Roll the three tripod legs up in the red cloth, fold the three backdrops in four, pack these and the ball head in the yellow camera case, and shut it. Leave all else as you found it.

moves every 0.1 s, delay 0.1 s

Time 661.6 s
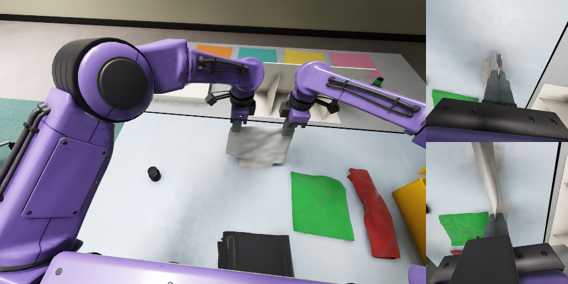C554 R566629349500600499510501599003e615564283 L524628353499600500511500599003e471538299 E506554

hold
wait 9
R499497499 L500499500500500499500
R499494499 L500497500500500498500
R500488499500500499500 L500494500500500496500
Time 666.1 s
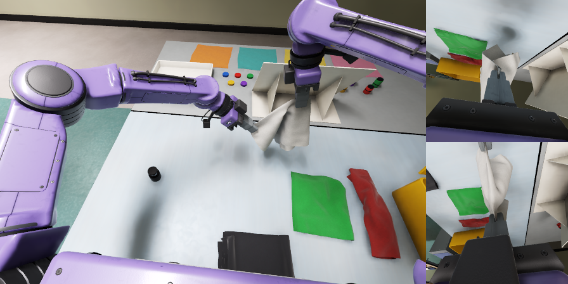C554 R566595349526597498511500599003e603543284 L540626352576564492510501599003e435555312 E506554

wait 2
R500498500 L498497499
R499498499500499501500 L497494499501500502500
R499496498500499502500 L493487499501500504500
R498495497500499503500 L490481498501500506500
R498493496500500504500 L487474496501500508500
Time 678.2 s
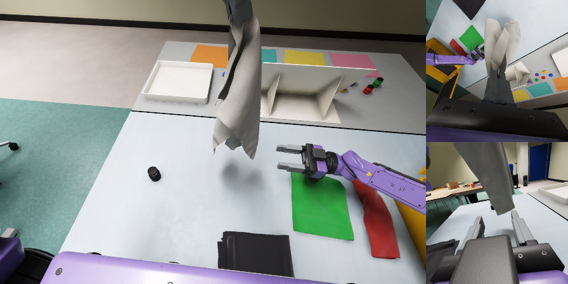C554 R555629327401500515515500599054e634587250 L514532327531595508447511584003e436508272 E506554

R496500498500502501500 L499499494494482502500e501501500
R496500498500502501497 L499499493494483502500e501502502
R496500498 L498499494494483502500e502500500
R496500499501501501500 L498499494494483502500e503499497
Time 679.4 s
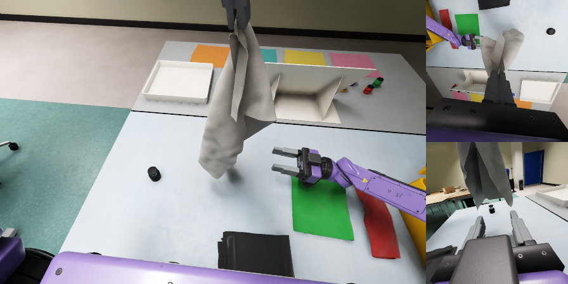C554 R551629325402495521521500598051e635588249 L513531321521597510407517533003e437508272 E506554

R495500499500502501500 L499499495499482501500e498501501
R495501499500502501500 L499499495499482501500e499501501
R495501498501502501500 L499499495499481501500e499501501
R495501498 L499500495499481501500e500500501
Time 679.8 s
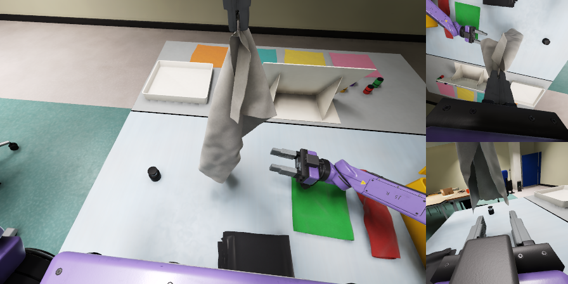C554 R549629325403494523523500597048e635588248 L513531320518598513402516513003e436508272 E506554

R495500498501502501500 L499499494499481501500e501499497
R495500498500502501500 L499499494499482501500e502499497
R495501498500502501500 L499499494499482501500e502499498
R495501498500502501497 L499499494499482501500e501500500
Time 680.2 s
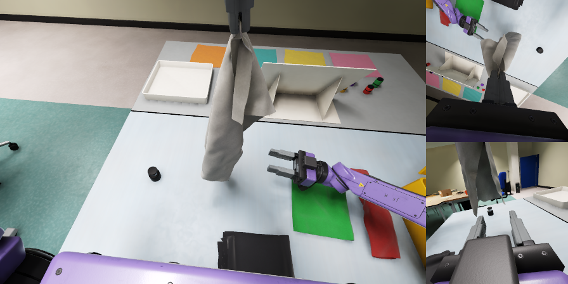C554 R548629324403493525525500597048e635588248 L513530318514598515401515492003e437508272 E506554

R495501498500502501500 L499499495499481501500e501501500
R495501498500502501500 L499499495499481501500e502501501
R495500498500502501500 L499499494499481501500e503500498
R495500498501502501500 L499499494499482501500e503498496
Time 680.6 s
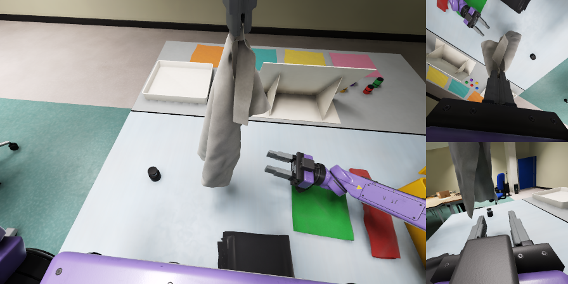C554 R546630323404492527527500596045e634589248 L512530316510598517405514471003e437508272 E506554

R495500498500502501500 L499499494500482501500e504497493
R495501498500502501500 L498499495500483501500
R495501498 L498500495499485501500
R496501499500501501500 L499500495499487500500
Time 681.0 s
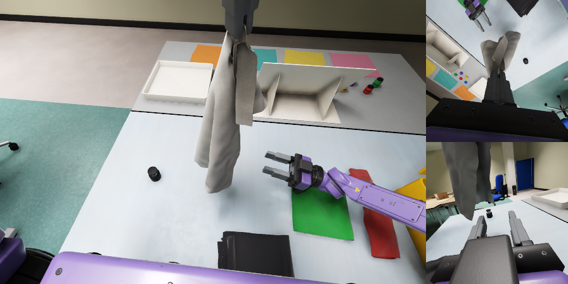C554 R544630323405491529529500596045e634589247 L512530314505598518413513453003e439507271 E506554

R497500499 L499500496499489500500
R498500499501501501500 L500499497500492500500
R498500499 L500499498500494500500
L500499499500496500500
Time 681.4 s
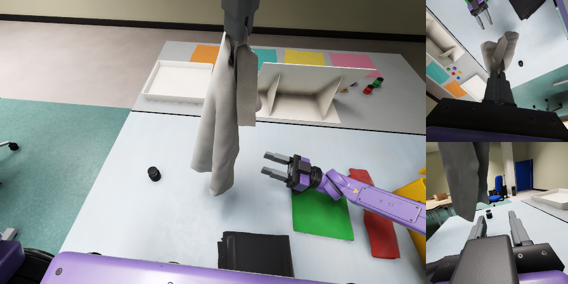C554 R543630323405490530530500595045e634590247 L512530313503598517419513443003e440506268 E506554

L500500499
hold
hold
hold
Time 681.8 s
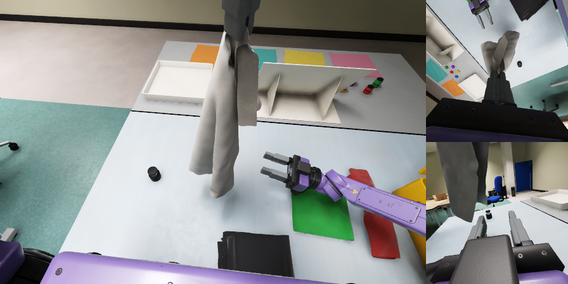C554 R543630322405489530531500595045e634590247 L512530313503598517421512441003e441505267 E506554

hold
hold
hold
hold
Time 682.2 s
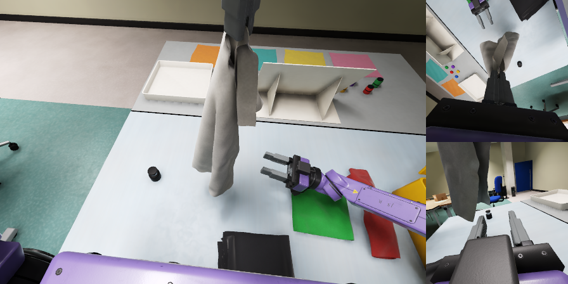C554 R543630322405489530531500595045e634590247 L512530313503598517420512441003e441505267 E506554

hold
hold
hold
hold
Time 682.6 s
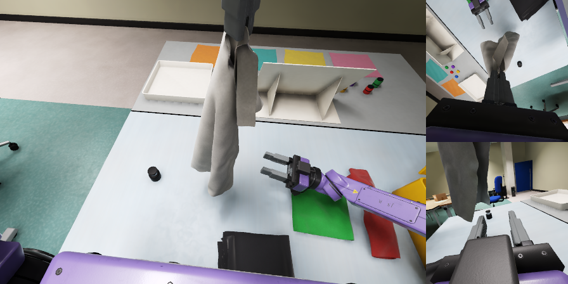C554 R543630322405489530531500595045e634590247 L512530313503598517420512441003e441505267 E506554

hold
hold
hold
hold
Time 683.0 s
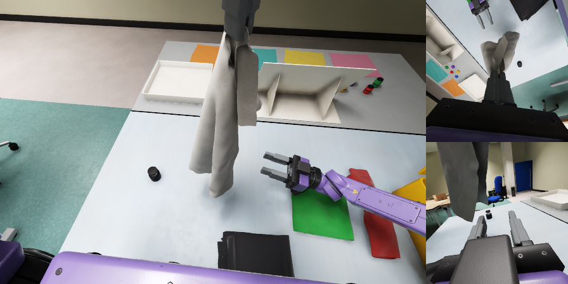C554 R543630322405489530531500595045e634590247 L512530313503598517420512441003e441505267 E506554

hold
hold
hold
hold
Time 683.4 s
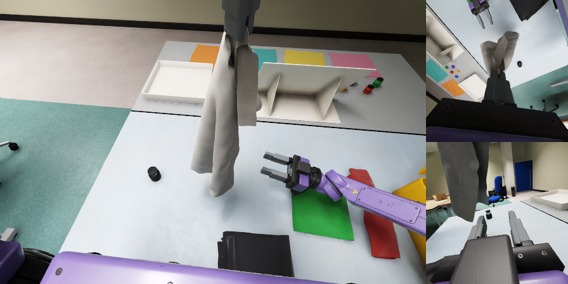C554 R543630322405489530531500595045e634590247 L512530313503598517420512441003e441505267 E506554

hold
hold
hold
hold
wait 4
